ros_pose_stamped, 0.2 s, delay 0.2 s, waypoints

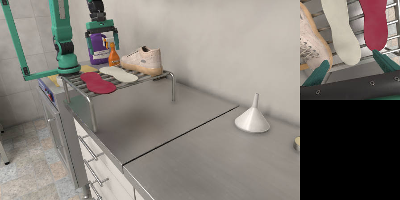R 422 64 240, 12 2 -99, -7 -100 -3, 110. Camera 1320 -330 426, -75 52 -42, 59 81 -5
pose: {position: {x: 0.4222, y: 0.0638, z: 0.2399}, orientation: {x: -0.998, y: 0.034, z: -0.058, w: 0.011}}
gripper: {position: 0.1096}

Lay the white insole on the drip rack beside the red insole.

pose: {position: {x: 0.3588, y: 0.0547, z: 0.3024}, orientation: {x: -0.999, y: 0.034, z: -0.002, w: 0.001}}
